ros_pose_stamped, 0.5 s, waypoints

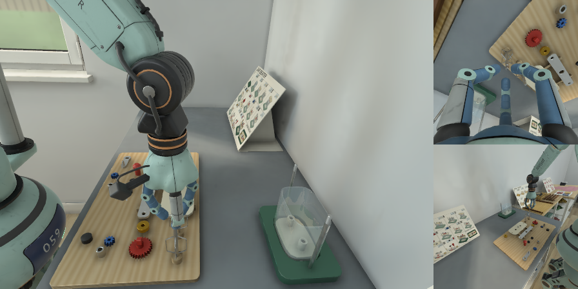R 401 -91 156, 1 0 -100, -25 97 0, 22, tips 0 -19 146, 17 10 146, -17 9 146. Base. Camera 442 -410 492, 9 86 -49, 100 -8 4
pose: {position: {x: 0.4010, y: -0.0906, z: 0.1560}, orientation: {x: -0.126, y: 0.992, z: 0.000, w: 0.004}}
gripper: {position: 0.0223}
thumb: {thumb_x: 0.0000, thumb_y: -0.0191, thumb_z: 0.1460}
index: {index_x: 0.0166, index_y: 0.0095, index_z: 0.1464}
middle: {middle_x: -0.0167, middle_y: 0.0095, middle_z: 0.1463}
base: {forward: 0.0000, left: 0.0000, turn_left: 0.000}

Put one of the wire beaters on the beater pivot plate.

pose: {position: {x: 0.4019, y: -0.0859, z: 0.1149}, orientation: {x: -0.121, y: 0.993, z: 0.000, w: 0.004}}
gripper: {position: 0.0217}
index: {index_x: 0.0165, index_y: 0.0097, index_z: 0.1467}
middle: {middle_x: -0.0169, middle_y: 0.0094, middle_z: 0.1463}
base: {forward: 0.0001, left: 0.0000, turn_left: 0.000}
